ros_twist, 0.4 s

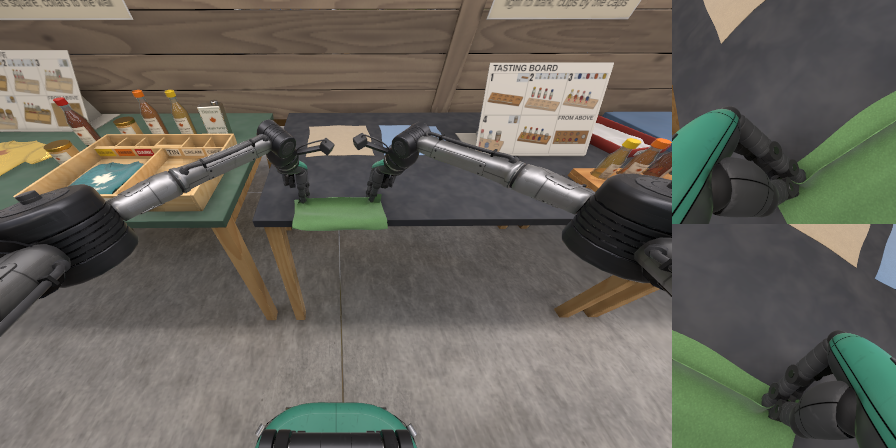R 659 -105 21, -20 18 -96, 98 0 -20, 0, tips 15 44 125, 25 47 125, 8 53 126, -11 43 56, -22 41 51. L 655 95 21, -20 -6 -98, -98 0 20, 0, tips 14 -43 125, 25 -47 125, 6 -48 125, -10 -43 56, -22 -42 51. Base. Head 0 38. Camera 153 0 447, 68 0 -73, 0 -100 0

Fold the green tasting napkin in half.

right_twist: {linear: {x: 0.000, y: 0.000, z: 0.001}, angular: {x: 0.00, y: 0.00, z: 0.00}}
right_gripper: {position: 0.039}
right_thumb: {thumb_x: -0.009, thumb_y: -0.146, thumb_z: 0.039}
right_index: {index_x: 0.016, index_y: 0.111, index_z: 0.021}
right_middle: {middle_x: 0.005, middle_y: 0.102, middle_z: 0.021}
right_ring: {ring_x: 0.003, ring_y: -0.006, ring_z: 0.016}
right_little: {little_x: 0.000, little_y: -0.004, little_z: 0.016}
left_twist: {linear: {x: 0.000, y: 0.000, z: 0.001}, angular: {x: 0.00, y: 0.00, z: 0.00}}
left_gripper: {position: 0.039}
left_thumb: {thumb_x: -0.007, thumb_y: 0.140, thumb_z: 0.039}
left_index: {index_x: 0.016, index_y: -0.113, index_z: 0.017}
left_middle: {middle_x: 0.004, middle_y: -0.107, middle_z: 0.022}
left_ring: {ring_x: 0.001, ring_y: 0.007, ring_z: 0.020}
left_little: {little_x: 0.001, little_y: 0.004, little_z: 0.017}
cmd_vel: {linear: {x: 0.000, y: 0.000}, angular: {z: 0.000}}
head: {pan: 0.00, tilt: 0.00}
